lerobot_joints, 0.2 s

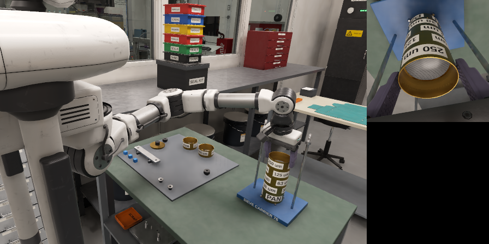R joints -16 94 81 89 100 93 112, 785 -269 1026, 26 -2 -97, 8 100 0, 76. Torso joints 670. Base. Camera 8 -515 1440, 69 62 -37, 68 -73 4
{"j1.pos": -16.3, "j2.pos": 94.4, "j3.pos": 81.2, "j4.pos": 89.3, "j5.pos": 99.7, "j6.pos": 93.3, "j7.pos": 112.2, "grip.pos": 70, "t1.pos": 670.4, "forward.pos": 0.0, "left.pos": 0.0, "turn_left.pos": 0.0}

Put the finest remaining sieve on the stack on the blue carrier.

{"j1.pos": -16.3, "j2.pos": 94.3, "j3.pos": 81.4, "j4.pos": 89.4, "j5.pos": 99.8, "j6.pos": 93.2, "j7.pos": 112.2, "grip.pos": 83, "t1.pos": 670.2, "forward.pos": 0.0, "left.pos": 0.0, "turn_left.pos": 0.0}
